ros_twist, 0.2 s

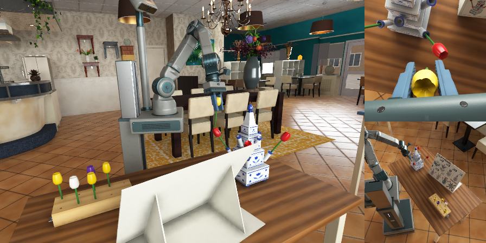R 339 -290 312, 14 -28 -95, -72 -68 9, 28. Base. Camera 184 -1215 487, -2 97 -24, 100 1 -4

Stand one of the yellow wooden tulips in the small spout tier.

twist: {linear: {x: 0.227, y: 0.038, z: 0.062}, angular: {x: -0.06, y: 0.36, z: 0.45}}
gripper: {position: 0.018}
cmd_vel: {linear: {x: 0.000, y: 0.000}, angular: {z: 0.00}}
